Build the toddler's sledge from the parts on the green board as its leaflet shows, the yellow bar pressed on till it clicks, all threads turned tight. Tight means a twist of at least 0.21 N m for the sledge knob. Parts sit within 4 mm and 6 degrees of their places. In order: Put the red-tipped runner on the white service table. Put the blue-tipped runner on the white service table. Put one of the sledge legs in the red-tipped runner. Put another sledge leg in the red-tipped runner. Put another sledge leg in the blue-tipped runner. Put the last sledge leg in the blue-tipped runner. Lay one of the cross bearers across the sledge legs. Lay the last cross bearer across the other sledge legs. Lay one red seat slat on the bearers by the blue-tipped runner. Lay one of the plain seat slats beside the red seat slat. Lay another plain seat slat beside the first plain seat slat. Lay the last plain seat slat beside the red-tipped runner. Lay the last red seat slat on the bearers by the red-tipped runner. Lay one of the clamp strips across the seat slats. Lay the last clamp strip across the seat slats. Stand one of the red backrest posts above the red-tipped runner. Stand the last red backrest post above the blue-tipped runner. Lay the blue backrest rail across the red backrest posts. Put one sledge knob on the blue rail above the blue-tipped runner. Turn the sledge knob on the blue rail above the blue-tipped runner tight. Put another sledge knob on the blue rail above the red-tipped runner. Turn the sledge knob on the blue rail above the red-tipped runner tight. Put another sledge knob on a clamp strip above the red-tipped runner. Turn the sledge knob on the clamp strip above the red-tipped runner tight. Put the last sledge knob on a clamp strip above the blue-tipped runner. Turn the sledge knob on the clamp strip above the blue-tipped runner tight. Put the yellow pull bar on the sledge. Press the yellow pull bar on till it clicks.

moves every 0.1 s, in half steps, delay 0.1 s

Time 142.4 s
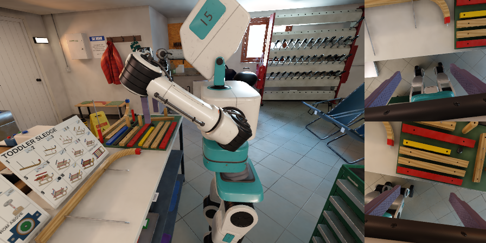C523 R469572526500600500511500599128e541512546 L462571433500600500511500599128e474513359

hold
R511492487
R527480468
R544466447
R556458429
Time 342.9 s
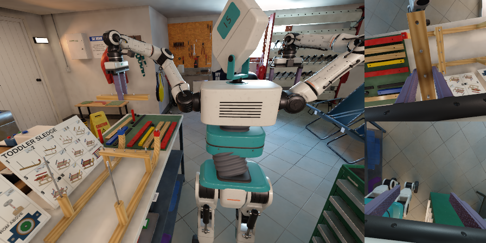C523 R646561494500600500599500485128e678507427 L425553449500600500484500401035e474510501

B438500501
B443500500
B449500500
B455500500
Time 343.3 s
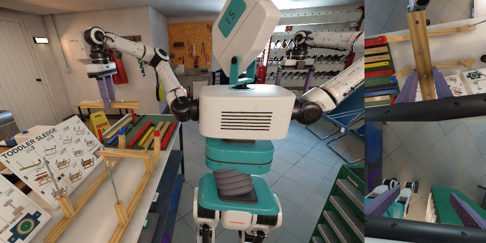C523 R641561463500600500599500485128e673507394 L420553418500600500484500401035e469510468

B461500500
B469500500
B478500500
B487500500
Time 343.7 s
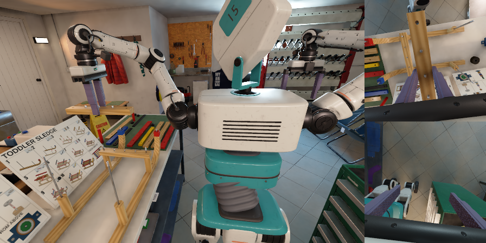C523 R639561449500600500599500485128e671507382 L418553403500600500484500401035e467510455

hold
hold
hold
hold
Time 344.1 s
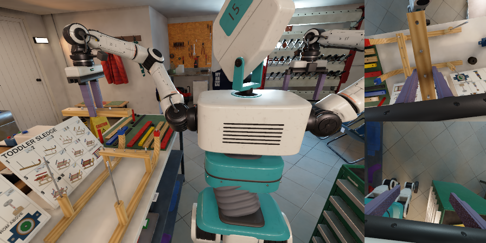C523 R639561446500600500599500485128e671507379 L417553400500600500484500401035e466510452

hold
L489500468
L477498434
L467498405e450472432
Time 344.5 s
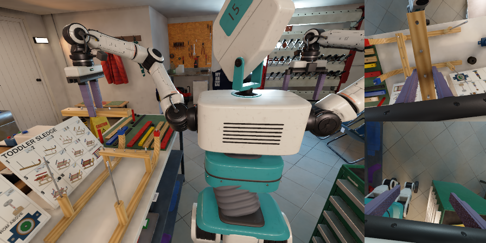C523 R639561446500600500599500485128e671507379 L416553398500600499484499401035e465509451

L461500392e449470419
L469500406e456478426
L477500430e470488446
L487500464
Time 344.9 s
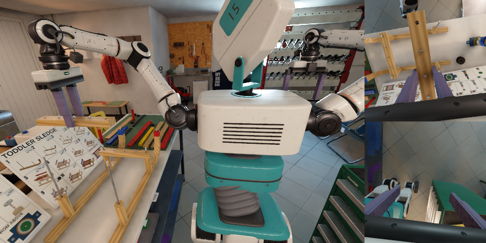C523 R639561446500600500599500485128e671507379 L409553377501600501484501401035e454503434

hold
L500498500
hold
hold
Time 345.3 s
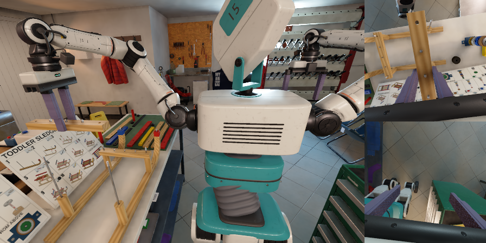C523 R639561446500600500599500485128e671507379 L407553372500600499484499401035e452502431

hold
L507522485
L513544468500502500500
L515556460
L514556462
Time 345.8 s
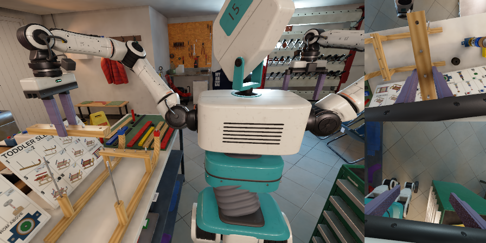C523 R639561446500600500599500485128e671507379 L409558368500600500484500401035e450503430

L511544474e479518496
L508528484e478520501
L505520489
L504518490
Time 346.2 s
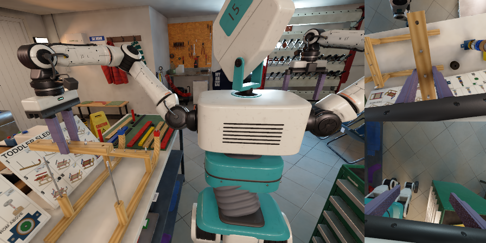C523 R639561446500600500599500485128e671507379 L411568362500600500483500401035e446506429

L502520492
L503520495
hold
L501502498
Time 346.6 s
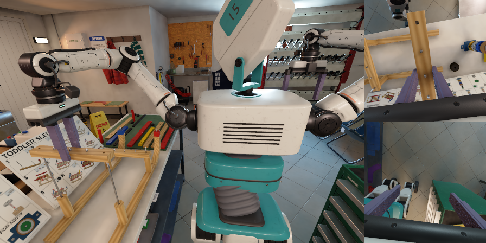C523 R639561446500600500599500485128e671507379 L412573360500600500483500401035e444507428

hold
hold
hold
L499500502
L498502503
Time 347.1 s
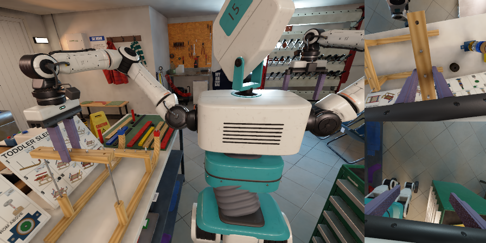C523 R639561446500600500599500485128e671507379 L412573360500600499483500401035e444508428

L499504502
L500506500
L500508500
L500508500
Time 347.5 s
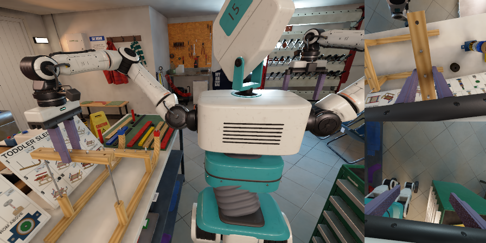C523 R639561446500600500599500485128e671507379 L411574361500600500483500401035e444508429

L500506500
L500504500
L500502500
hold
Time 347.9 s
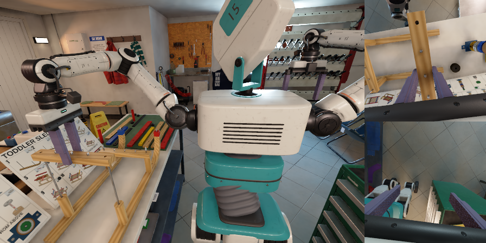C523 R639561446500600500599500485128e671507379 L411576360500600499483500401035e444508429

L500500500
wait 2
L500502500
L500506500
L500510500
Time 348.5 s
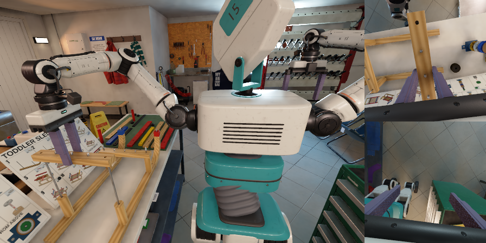C523 R639561446500600500599500485128e671507379 L411577361500600500483500401035e443509429

L500510500
L500508500
L500508500
L500508500
